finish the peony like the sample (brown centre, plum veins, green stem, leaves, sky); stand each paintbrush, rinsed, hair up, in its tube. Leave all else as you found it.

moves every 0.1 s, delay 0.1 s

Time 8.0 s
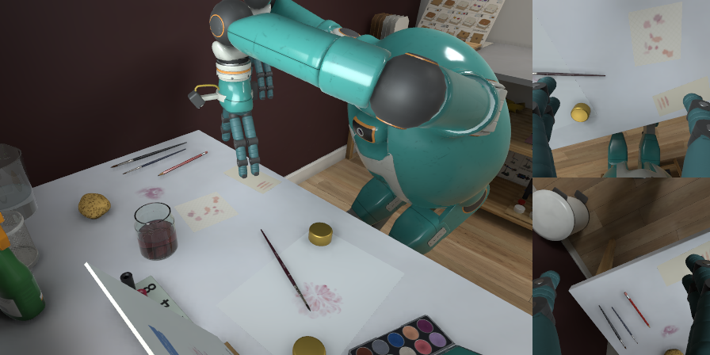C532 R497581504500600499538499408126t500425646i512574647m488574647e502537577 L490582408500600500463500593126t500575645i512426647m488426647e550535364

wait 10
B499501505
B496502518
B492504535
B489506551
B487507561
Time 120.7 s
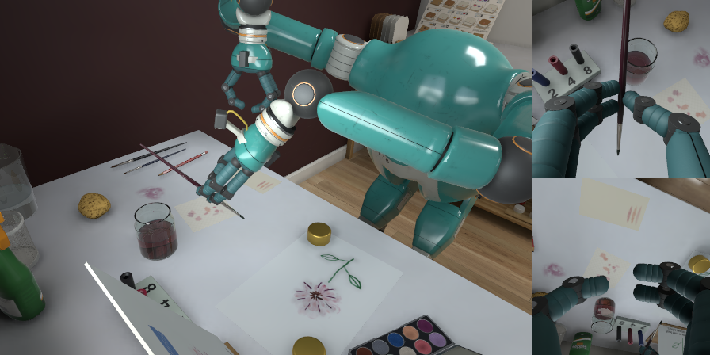C532 R494575444495599487592500462022t500480630i512519630m488519631e483539522 L478585381430572499496498600002t500510645i512491647m488491647e590561358

L462480509500505517500
L464482509499505519500
L464487509499505519500
L463493509499505518500
L467498508500504515500
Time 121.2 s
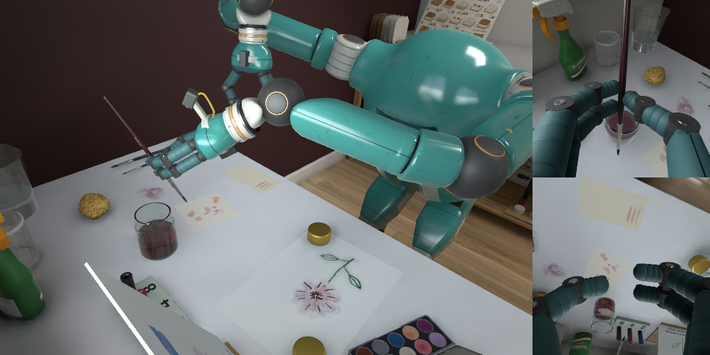C532 R494575444495599487592500462022t500480630i512519630m488519631e483539522 L457575386412547506506499600002t500510645i512491647m488491647e581564366

L476500505500503511500
L485501502500502507500
hold
hold
hold
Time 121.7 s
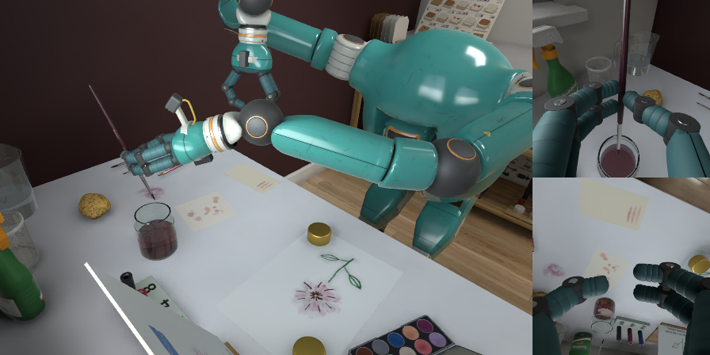C532 R494575444495599487592500462022t500480630i512519630m488519631e483539522 L448575388406534510511500599002t500510645i512491647m488491647e576569372

L500509501
L499519501
L499530501
L499536500
L500539499
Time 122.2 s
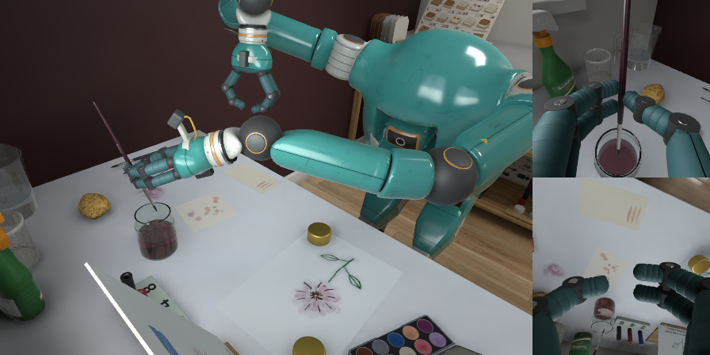C532 R494575444495599487592500462022t500480630i512519630m488519631e483539522 L448585388407534510511500599002t500510645i512491647m488491647e576573372

L501535499
L504523496500500499500
L505508494
L498500503m500512494
L491500512
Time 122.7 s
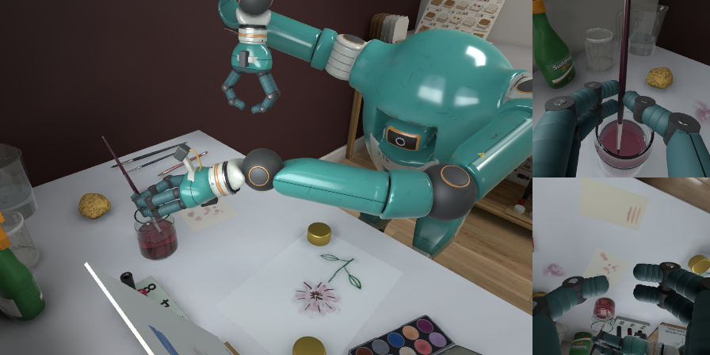C532 R494575444495599487592500462022t500480630i512519630m488519631e483539522 L449597387407535510510500599002t500510645i512491647m488491647e578580372

L497499504
L507500490
L503500495
L493500510
L497499505
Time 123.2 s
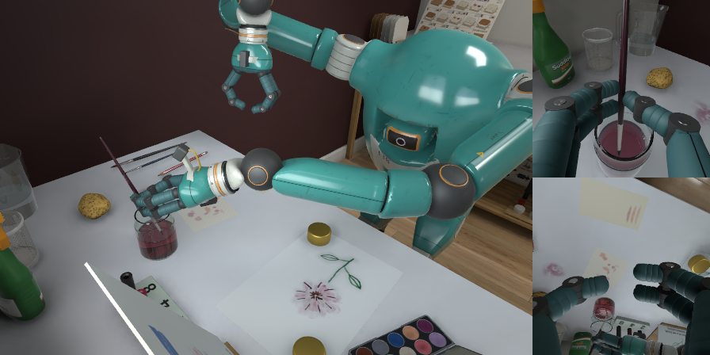C532 R494575444495599487592500462022t500480630i512519630m488519631e483539522 L448596388407535510511500599002t500510645i512491647m488491646e577580373

L507500490
L503500495
L493500510
L497499505
L507500490
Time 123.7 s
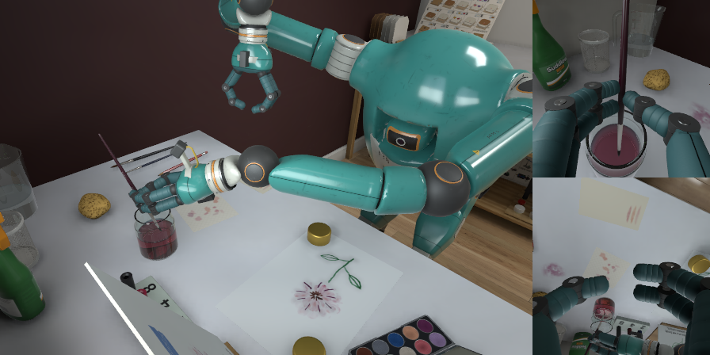C532 R494575444495599487592500462022t500480630i512519630m488519631e483539522 L447596390407535510511500599002t500510645i512491647m488491646e576580374

L503501495
L493500510
L497499505
L507500490
L503501495
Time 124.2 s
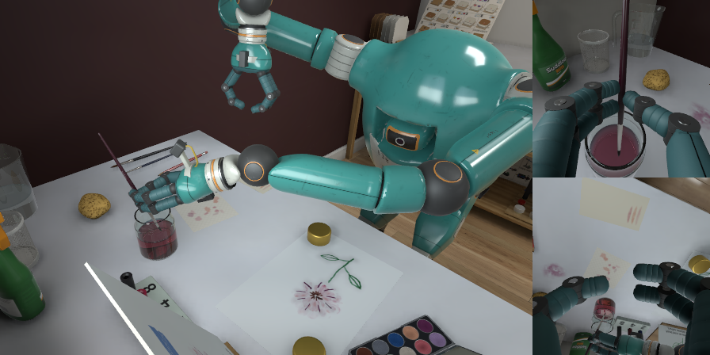C532 R494575445495599487592500462022t500480630i512519630m488519631e483539522 L448596389407535510511500599002t500510645i512491647m488491646e576580374

L493500510
L497499505
L507500490
L503501495
L493500509
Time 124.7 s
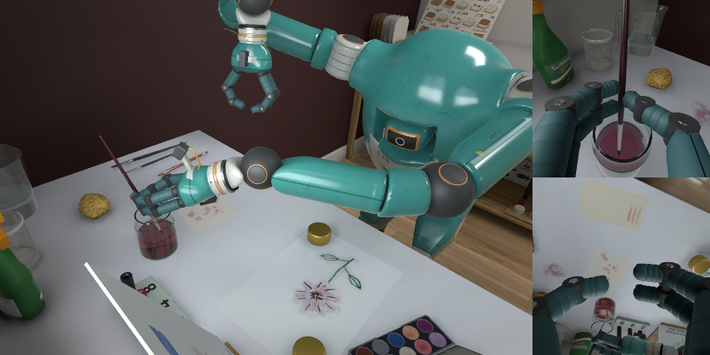C532 R494575444495599487592500462022t500480630i512519630m488519631e483539522 L448597387407535510510500599002t500510645i512491647m488491646e577580373

L497499505
L507500491
L503501495
L493500510
L497499505
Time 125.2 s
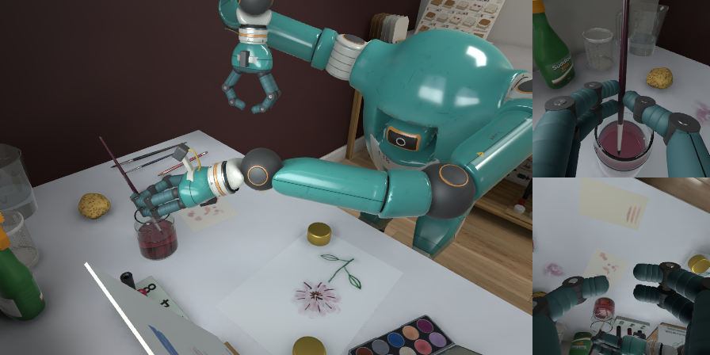C532 R494575444495599487592500462022t500480630i512519630m488519631e483539522 L448597388407535510511500599002t500510645i512491647m488491646e577580373

L507500490
L503501495
L493500510
L497499505
L507500490
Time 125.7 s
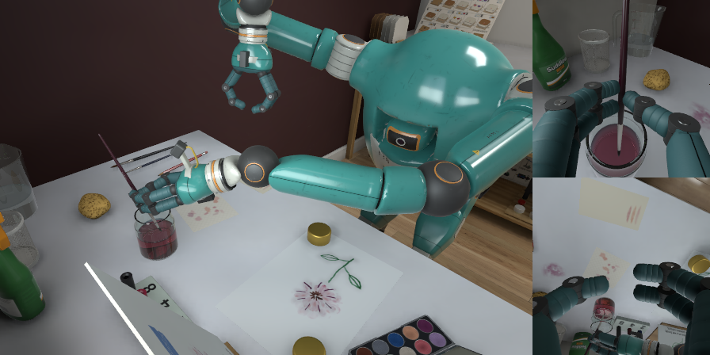C532 R494575444495599487592500462022t500480630i512519630m488519631e483539522 L447596390407535510511500599002t500510645i512491647m488491646e576580374

L503501495
L492497511
L491477513
L499457501
L506447494
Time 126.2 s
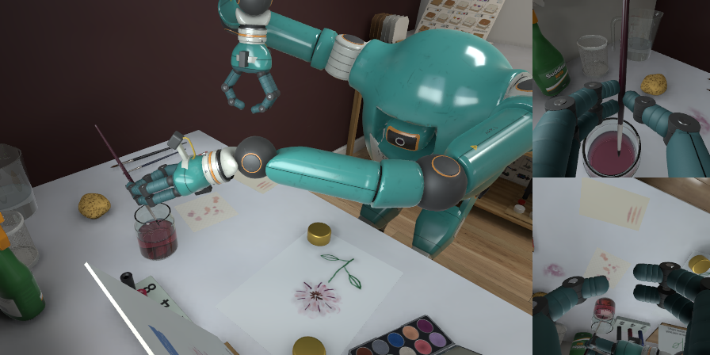C532 R494575444495599487592500462022t500480630i512519630m488519631e483539522 L446590390407535510511500599002t500510645i512491647m488491646e575578375

L511450492
L522465487500500499500
L535481480500499498500
L543497476500499498500
L545505477500500498500
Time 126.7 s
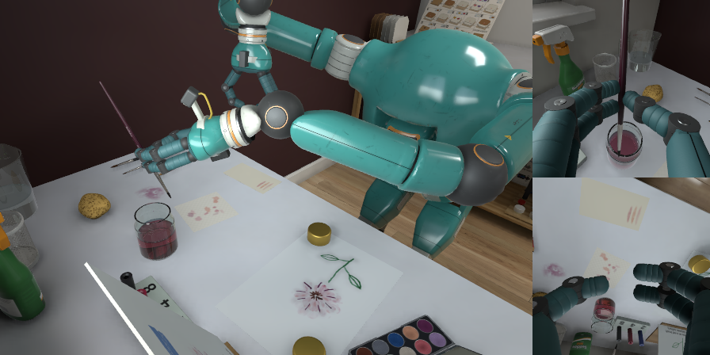C532 R494575444495599487592500462022t500480630i512519630m488519631e483539522 L458571383407536509509500600002t500510645i512491647m488491646e582568365

L546510477500500497500
L546510477500500497500
L546510477501499497500
L544510477501499496500
L543511477500499495500
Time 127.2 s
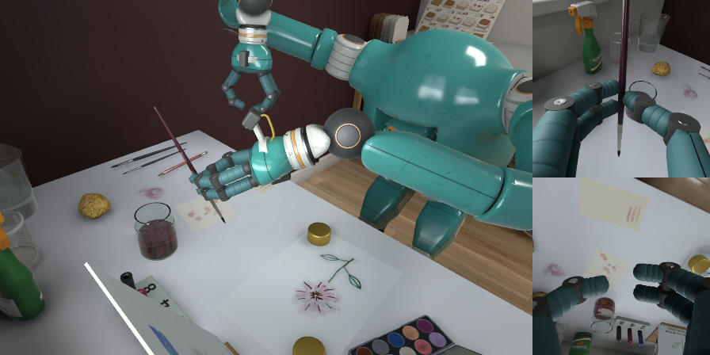C532 R494575444495599487592500462022t500480630i512519630m488519631e483539522 L483576370409541507508499600002t500510645i512491647m488491646e604571350

L542512477500499494500
L542513477500498493500e539491489
L541513476500498491500
L539515476500498490500
L538516476500497489500
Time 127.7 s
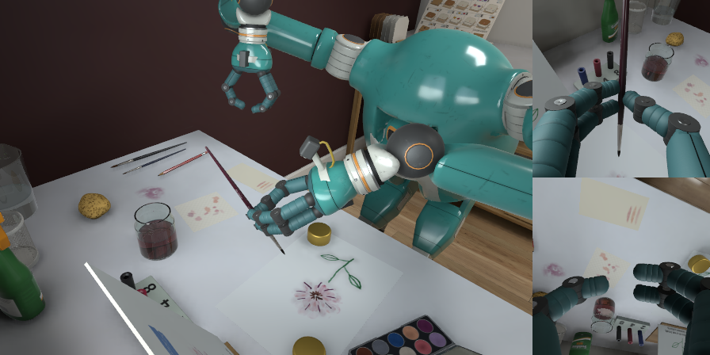C532 R494575444495599487592500462022t500480630i512519630m488519631e483539522 L505583357415552504504499600002t500510645i512491647m488491646e626568342

L538518476500496488500
L537518476500496487500
L537520476500496487500
L537523476500496487500
L536527477500496488500
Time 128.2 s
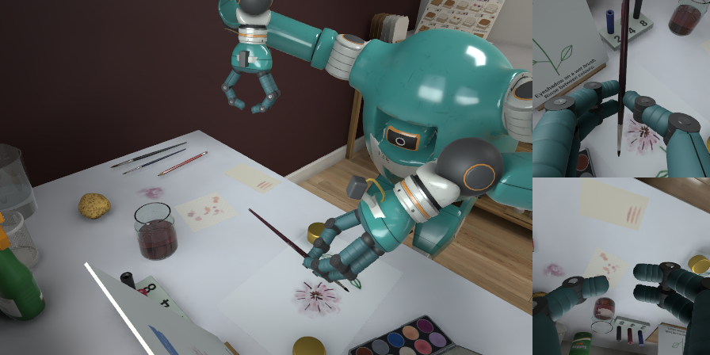C532 R494575444495599487592500462022t500480630i512519630m488519631e483539522 L526594344428570499497499600002t500510645i512491647m488491646e641564341

L533529479500496489500
L525526484500497491500
L516519489499498494500
L508511495499499497500
hold
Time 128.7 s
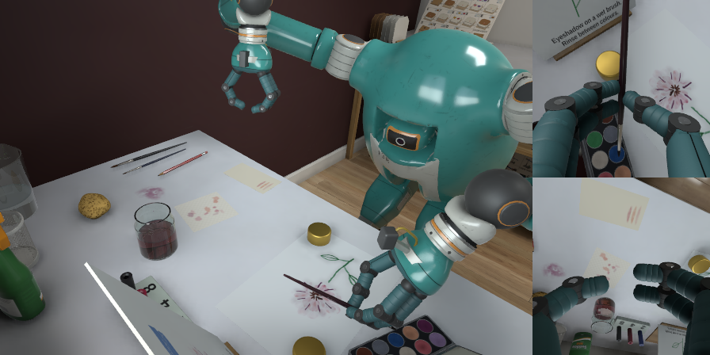C532 R494575444495599487592500462022t500480630i512519630m488519631e483539522 L539607335440580495492500600002t500510645i512491647m488491646e649563342

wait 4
L499499500
hold
L499500500
hold
hold
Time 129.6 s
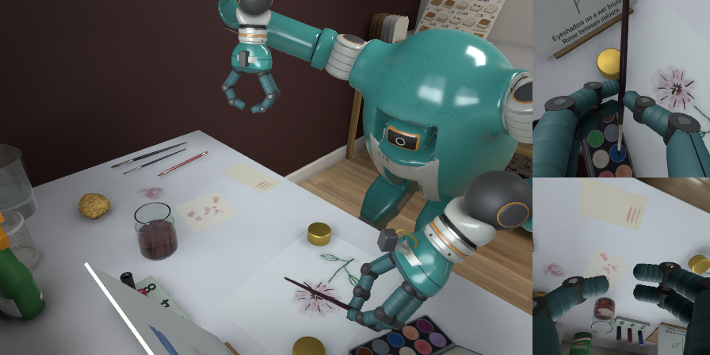C532 R494575444495599487592500462022t500480630i512519630m488519631e483539522 L539607335440580494491501600002t500510645i512491647m488491646e649563342

L503507497e505498501
L505513494
L503512495
L499510499501500500500
L497504506
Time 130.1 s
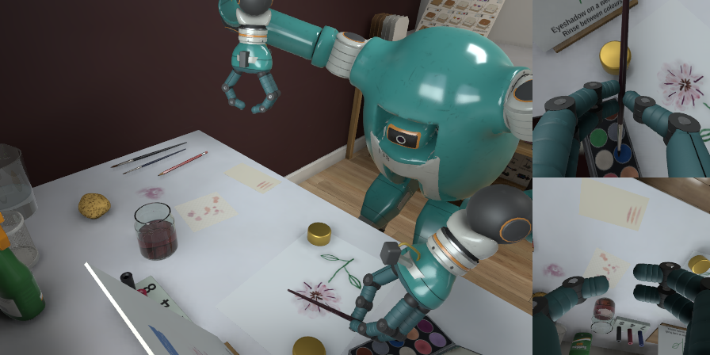C532 R494575444495599488592500462022t500480630i512519630m488519631e483538522 L540611333440580494491500600002t500510645i512491647m488491646e650564342

L498501510
L499500502
L499500492
L499500498
L498500508
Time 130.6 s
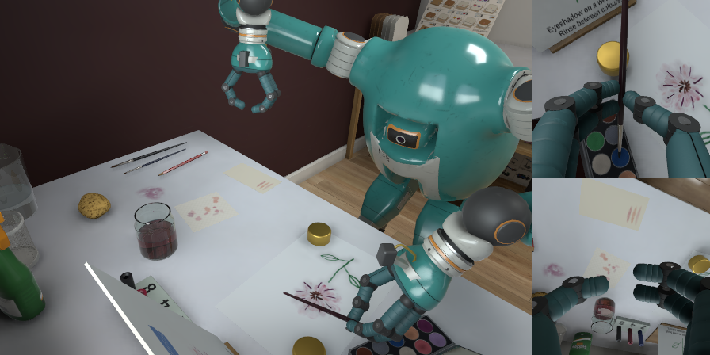C532 R494575444495599487592500462022t500480630i512519630m488519631e483538522 L540612334440580495491500600002t500510645i512491647m488492646e650565342

L499499503
L500500492
L500500497
L498500508
L498500505
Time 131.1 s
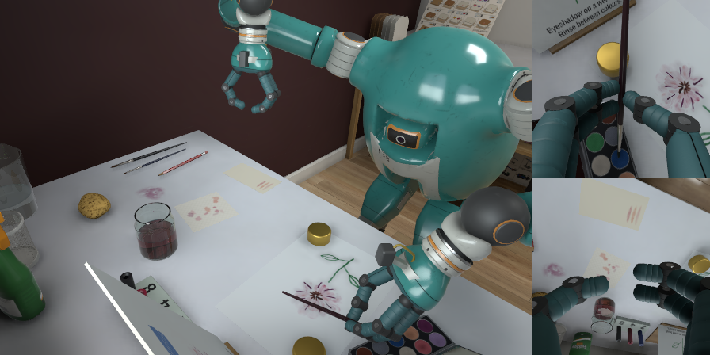C532 R494575444495599487592500462022t500480630i512519630m488519631e483538522 L539612335440580495491500600002t500510645i512491647m488491646e649565342

L500499495
L502495493
L500490497
L482489501
L462490503
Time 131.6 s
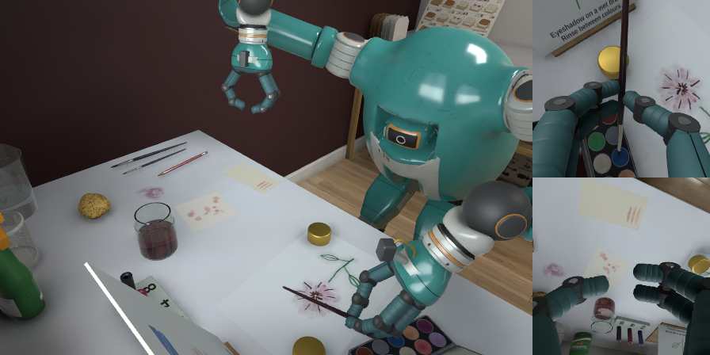C532 R494575444495599487592500462022t500480630i512519630m488519631e483538522 L538609334440580495491500600002t500510645i512491647m488491646e649564342

L452494503
L451498503m500511496
L452500503
L451501503
L453506503
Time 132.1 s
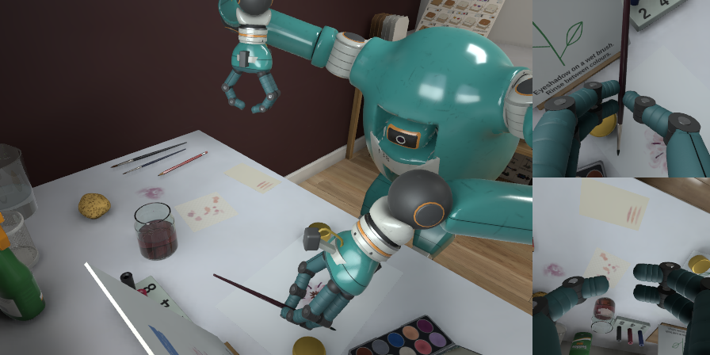C532 R494575444495599487592500462022t500480630i512519630m488519631e483538522 L513607336440580495492500600002t500510645i512491647m488491647e625568343

L458511503
L469513502
L481513501
L491509500
L495507500
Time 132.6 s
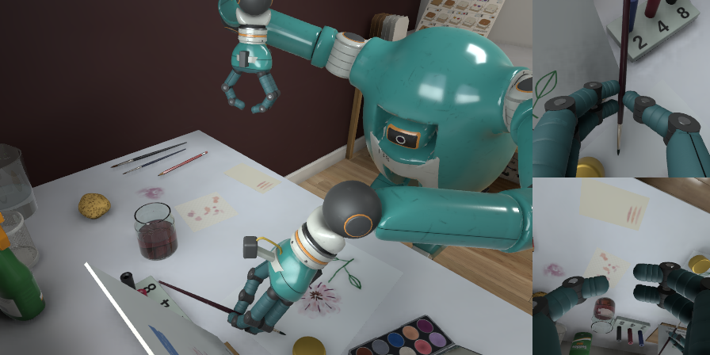C532 R494575444495599487592500462022t500480630i512519630m488519631e483538522 L496613337440580495492500600002t500510645i512491647m488491647e606571349

hold
hold
hold
L499501500500500501500
hold
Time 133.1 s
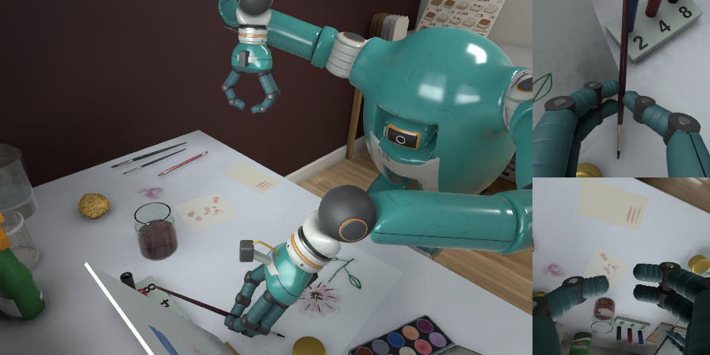C532 R494575444495599487592500462022t500480630i512519630m488519631e483538522 L495614337440580495492500600002t500510645i512491647m488491647e605572350

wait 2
L500501500
L499501501
L495501505
L490501509
L487500511
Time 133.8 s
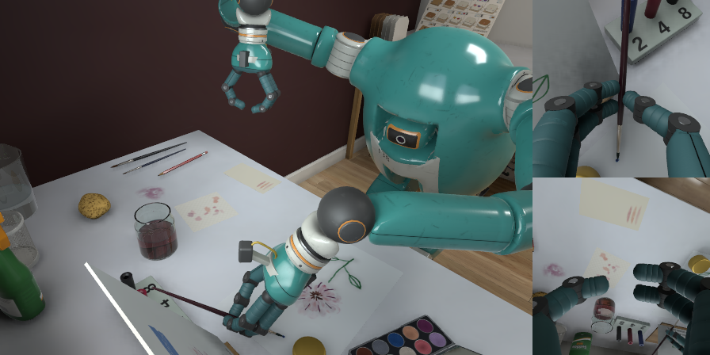C532 R494575444495599487592500462022t500480630i512519630m488519631e483538522 L494614338440580495492500600002t500510645i512491647m488491647e604573350

L487500511
L487501511
L488500511
L494497508
L503494501
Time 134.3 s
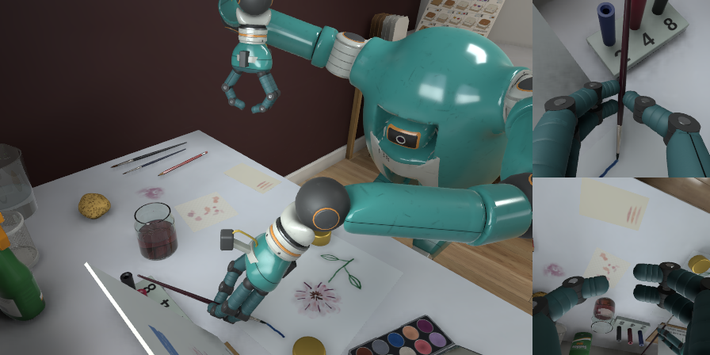C532 R494575444495599487592500462022t500480630i512519630m488519631e483538522 L488615344440580495492500600002t500510645i512491647m488491647e598573354

L516495489
L525497480500500500500
L522499482m500512494
L512501491
L503505497
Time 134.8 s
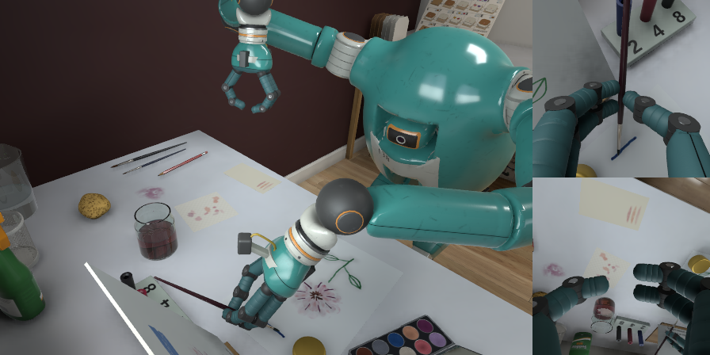C532 R494575444495599487592500462022t500480630i512519630m488519631e483538522 L495613339440580495491500600002t500510645i512491647m488491647e605572350

L497506499
L492504504
L489501508
L487500511
L487500511
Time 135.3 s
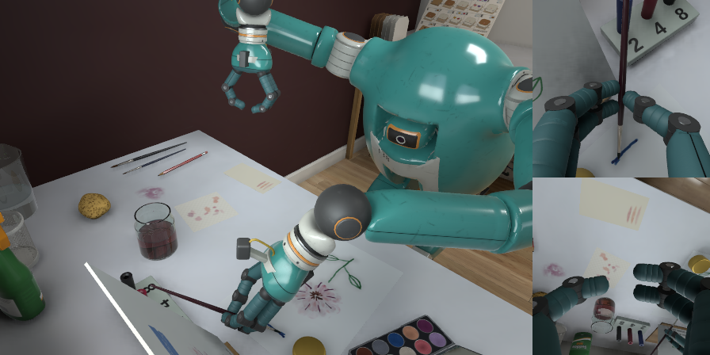C532 R494575444495599487592500462022t500480630i512519630m488519631e483538522 L493614340440580495492500600002t500510645i512491647m488491646e603573351

L487501512
L488500511
L494497507
L503494501
L516495490
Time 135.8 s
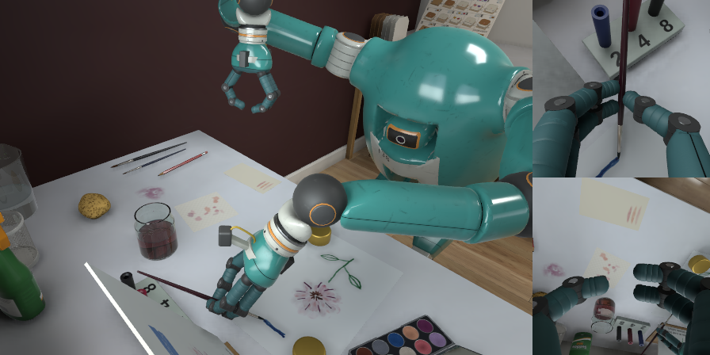C532 R494575444495599487592500462022t500480630i512519630m488519631e483538522 L487614345440580495492500600002t500510645i512491647m488491646e597572354

L526497480
L523499482
L512502490
L502504497
L497506499
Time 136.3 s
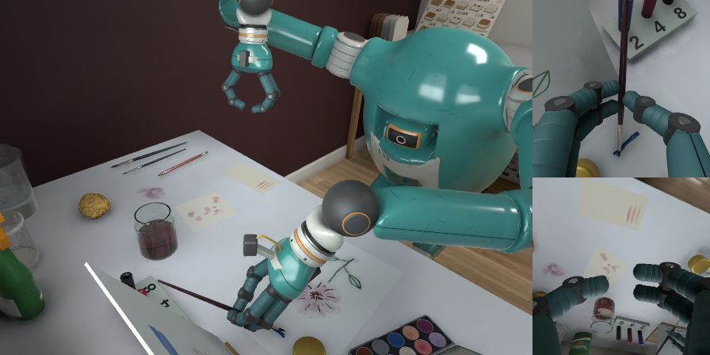C532 R494575444495599487592500462022t500480630i512519630m488519631e483538522 L496613338440580495492500600002t500510645i512491647m488491646e606572349

L492505504
L489502509
L487500511
L487500512
L487500512
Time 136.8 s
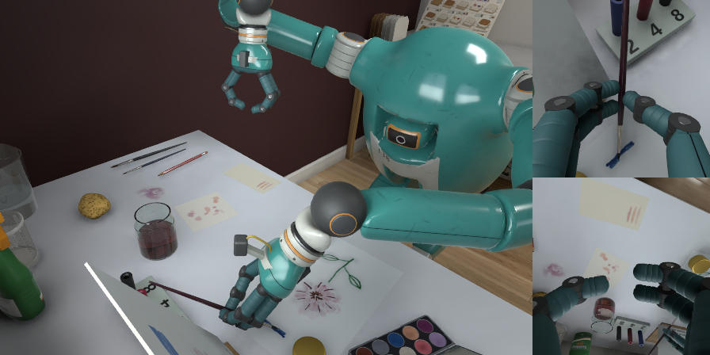C532 R494575444495599487592500462022t500480630i512519630m488519631e483538522 L492615341440580495492500600002t500510645i512491647m488491646e602573351

L488500511
L494497507
L504492502
L522484496
L539478492
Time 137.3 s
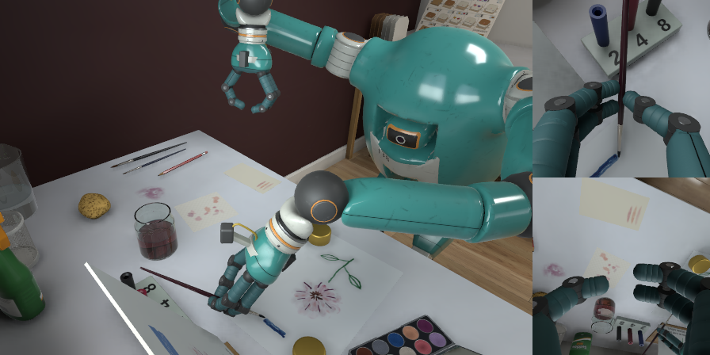C532 R494575444495599487592500462022t500480630i512519630m488519631e483538522 L489613346440580495492500600002t500510645i512491647m488491646e599572353

L550484489
L555493489
L556500489
L556501489
L556501489
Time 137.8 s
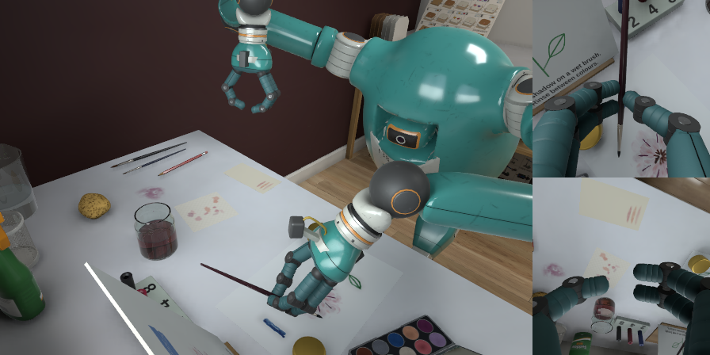C532 R494575444495599487592500462022t500480630i512519630m488519631e483538522 L514607340440579494491501600002t500510645i512491647m488491646e624569343

L553500490
L542500492
L528500494
L514501497500500499500
hold
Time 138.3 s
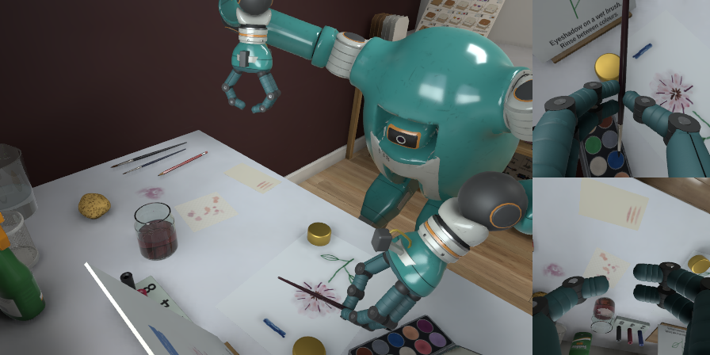C532 R494575444495599487592500462022t500480630i512519630m488519631e483538522 L538607335439579495491500600002t500510645i512491647m488491646e649564342

L500500500
hold
L500501500
L502506497500501500500
L504511495
L502511496
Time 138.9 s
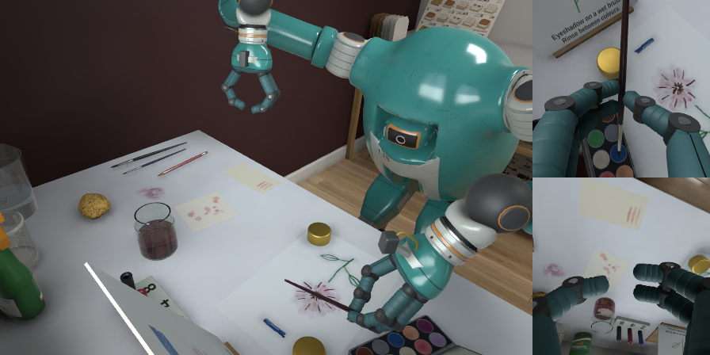C532 R494575444495599487592500462022t500480630i512519630m488519631e483538522 L540608335440580495492501600002t500510645i512491647m488491646e650564342

L499509499
L497504506500500501500
L497501510
L499500501
L500500492
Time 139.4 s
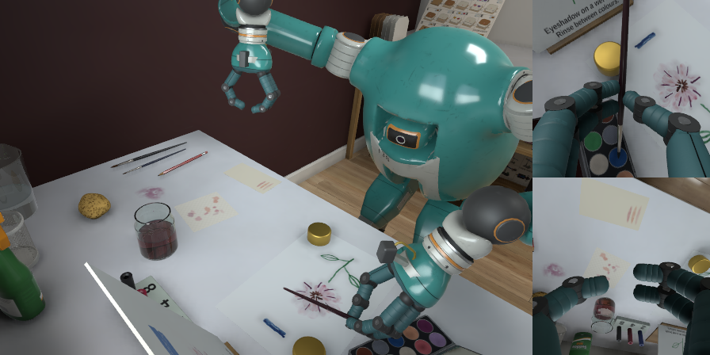C532 R494575444495599487592500462022t500480630i512519630m488519631e483538522 L540612336439579495492500600002t500510645i512491647m488491646e650566342

L499500498
L498500508
L499500502
L500500492
L499500497
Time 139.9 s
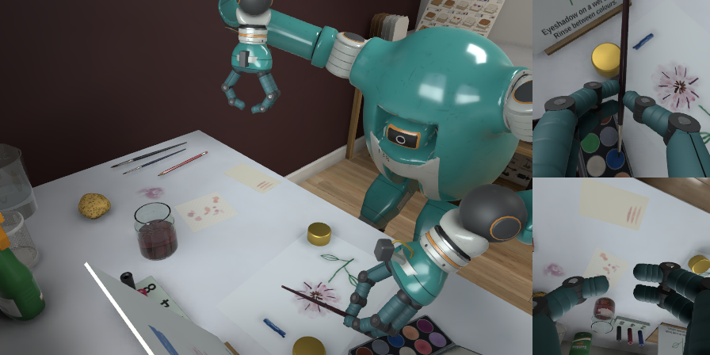C532 R494575444495599487592500462022t500480630i512519630m488519631e483538522 L539612335439579495492500600002t500510645i512491647m488492646e650566342

L498500508
L499499505e500497500
L500499495e500497500
L502495493e501495500
L500492498
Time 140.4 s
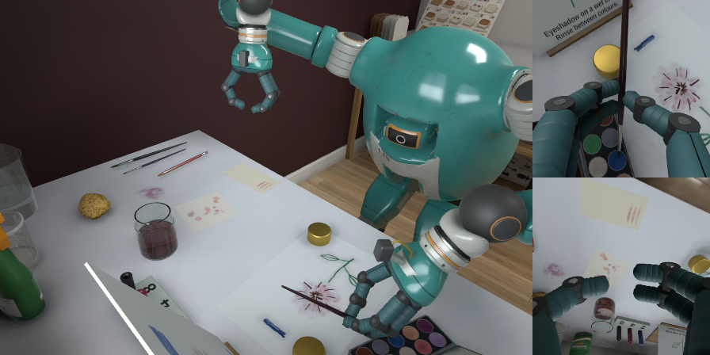C532 R494575444495599487592500462022t500480630i512519630m488519631e483538522 L539611335439579495492501600002t500510645i512491647m488491646e649566342

L483488502
L463489504
L452495505
L450498505
L451500505
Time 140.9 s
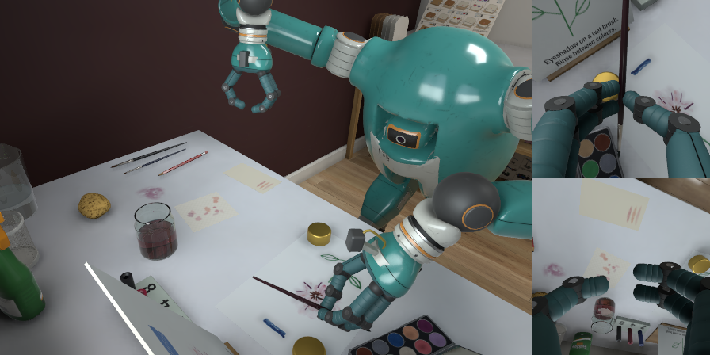C532 R494575444495599487592500462022t500480630i512519630m488519631e483538522 L526607336440580495492500600002t500510645i512491647m488491646e636567342

L452501505
L455506504
L459512504m500511496
L470514503
L482512502
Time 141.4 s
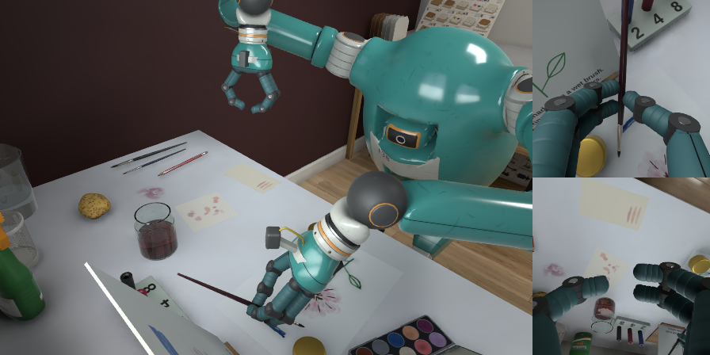C532 R494575444495599487592500462022t500480630i512519630m488519631e483538522 L502610338440580495492500600002t500510645i512491647m488491646e611571347

L491510500
L495508500
L498504500
hold
hold
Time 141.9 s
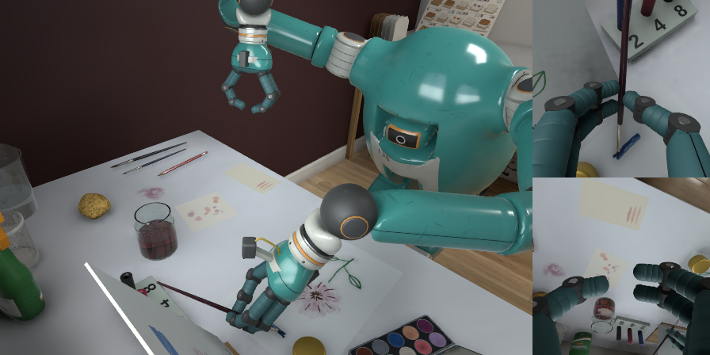C532 R494575444495599487592500462022t500480630i512519630m488519631e483538522 L496614339440580495492501600002t500510645i512491647m488491647e606573349

hold
hold
L501501500
hold
hold
hold
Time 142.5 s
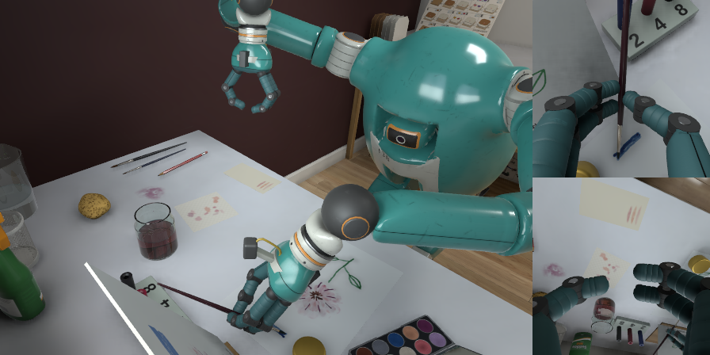C532 R494575444495599487592500462022t500480630i512519630m488519631e483538522 L496614339440579495492501600002t500510645i512491647m488491647e606573349

L499501500
L498501501
L494500505
L490500508
L488500510
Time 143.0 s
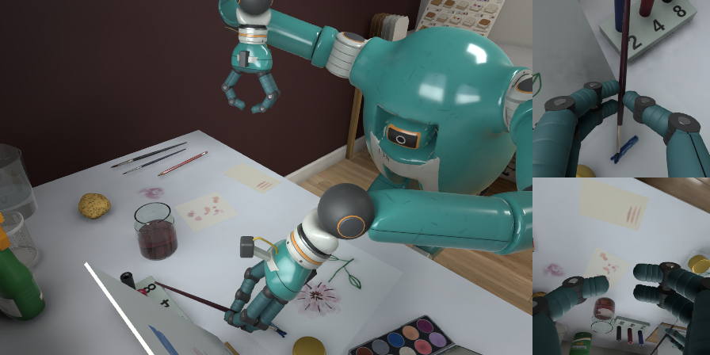C532 R494575444495599487592500462022t500480630i512519630m488519631e483538522 L494614340440580495492501600002t500510645i512491647m488491647e605573350

L487500511
L487500511
L488500511
L494497507
L503494501
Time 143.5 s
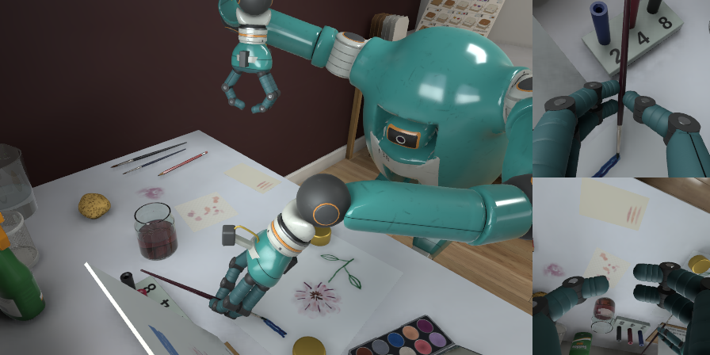C532 R494575444495599487592500462022t500480630i512519630m488519631e483538522 L488614346440580495492501600002t500510645i512491647m488491647e599573353

L517494489
L527497480
L523500482m500512494
L512502490
L502504497
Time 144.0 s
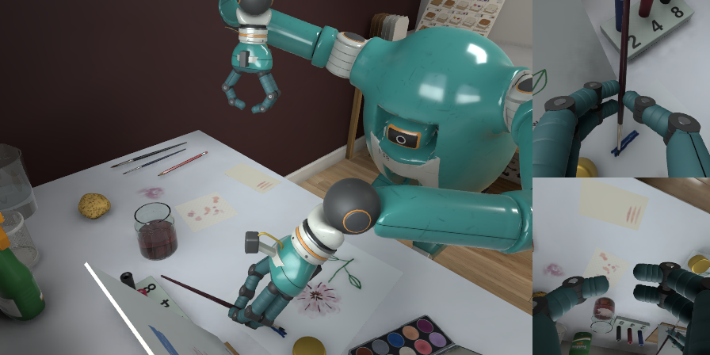C532 R494575444495599487592500462022t500480630i512519630m488519631e483538522 L497613339439579495492501600002t500510645i512491647m488491647e607572349

L497506500
L492505504
L489502509
L487500511
L487500511
